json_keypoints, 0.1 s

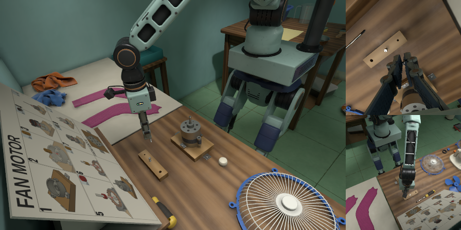R 573 -76 876, 1 1 -100, -41 -91 -1, 8. Base. Camera 789 385 1338, -46 -63 -63, -76 65 -10
{"arm": {"points": [571.6, -76.2, 995.7, 578.7, -62.9, 875.8, 567.3, -88.1, 875.6]}, "base": [0.0, 0.0, 0.000]}

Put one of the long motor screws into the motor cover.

{"arm": {"points": [542.4, -73.4, 1006.7, 549.2, -65.0, 886.8, 536.7, -80.5, 886.6]}}
